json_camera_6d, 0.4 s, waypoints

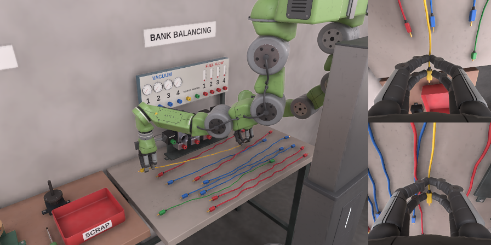R 321 104 1543, 2 90 44, -72 -29 63, 0, tips 19 -5 146, 18 4 146, -18 10 146, -18 -13 146. L -152 192 1204, 2 90 44, 44 39 -81, 0, tips 18 5 147, 18 -6 147, -18 -11 146, -18 11 146. Base. Camera 1590, -3 -90 -43
{"right": {"position": [0.321, 0.104, 1.543], "rotation": [-0.691, 0.331, -0.643, -0.723, -0.285, 0.630], "gripper": 0.000, "thumb": [0.019, -0.005, 0.146], "index": [0.018, 0.004, 0.146], "middle": [-0.018, 0.010, 0.146], "ring": [-0.018, -0.013, 0.146]}, "left": {"position": [-0.152, 0.192, 1.204], "rotation": [0.899, -0.206, 0.387, 0.438, 0.390, -0.810], "gripper": 0.000, "thumb": [0.018, 0.005, 0.147], "index": [0.018, -0.006, 0.147], "middle": [-0.018, -0.011, 0.146], "ring": [-0.018, 0.011, 0.146]}, "base": [0.000, 0.000, 0.000]}

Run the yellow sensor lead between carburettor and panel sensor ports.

{"right": {"position": [0.318, 0.074, 1.534], "rotation": [-0.315, 0.420, -0.851, -0.949, -0.115, 0.294], "gripper": 0.000, "thumb": [0.019, 0.021, 0.129], "index": [0.018, -0.033, 0.118], "middle": [-0.018, -0.027, 0.121], "ring": [-0.018, 0.025, 0.122]}, "left": {"position": [-0.059, 0.067, 1.244], "rotation": [1.000, -0.024, -0.001, 0.009, 0.433, -0.901], "gripper": 0.000, "thumb": [0.018, -0.025, 0.128], "index": [0.018, 0.032, 0.118], "middle": [-0.018, 0.026, 0.122], "ring": [-0.018, -0.026, 0.121]}, "base": [0.000, 0.000, 0.000]}
